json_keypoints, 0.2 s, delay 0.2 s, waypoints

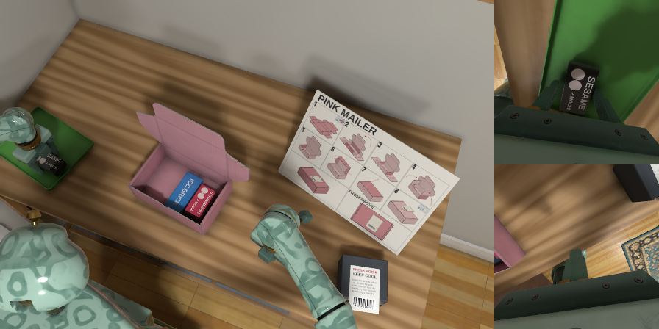R 414 -305 981, -2 0 -100, -26 -97 1, 0. L 433 446 848, -1 0 -100, 100 -6 -1, 65. Base. Camera 107 -379 2100, 41 19 -89, 42 -91 0
{"right": {"points": [415.7, -305.0, 1101.0, 416.4, -295.6, 980.9, 411.3, -315.0, 981.1]}, "left": {"points": [433.5, 446.6, 968.4, 475.5, 443.6, 848.2, 390.1, 448.5, 848.7]}, "base": [0.0, 0.0, 0.000]}

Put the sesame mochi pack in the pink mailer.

{"right": {"points": [414.5, -304.7, 1100.5, 416.0, -295.5, 980.4, 410.9, -314.9, 980.6]}, "left": {"points": [433.9, 447.2, 967.3, 472.3, 443.5, 847.1, 394.4, 448.6, 847.4]}, "base": [0.1, -0.1, -0.001]}
